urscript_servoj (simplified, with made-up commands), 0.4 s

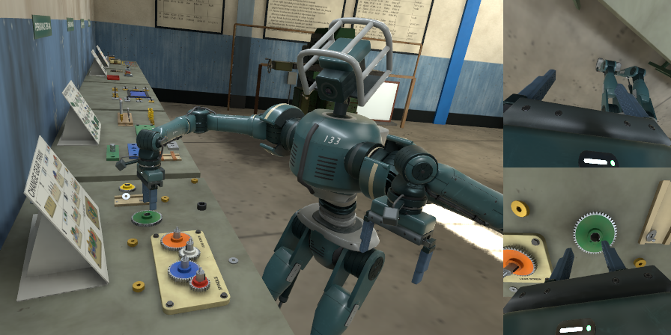R joints 82 60 -85 94 -94 88 38, 479 -335 72, 0 1 -100, -7 -100 -1, 52. L joints 148 95 -122 132 -75 113 -139, 273 373 208, -1 0 -100, 0 -100 0, 110. Torso joints 397. Base. Camera 908 662 607, -61 -72 -34, -78 61 10
right: servoj([1.4303, 1.0508, -1.4807, 1.6468, -1.6350, 1.5408, 0.6645])
right: rq_move(133)
left: servoj([2.5848, 1.6569, -2.1251, 2.2981, -1.3021, 1.9654, -2.4212])
left: rq_move(0)
set_torso([0.397])
set_base([0.000, 0.000, 0.0000])

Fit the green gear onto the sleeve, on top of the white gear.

right: servoj([1.4048, 1.0767, -1.4878, 1.6238, -1.6542, 1.5066, 0.6102])
set_base([0.000, 0.000, 0.0001])
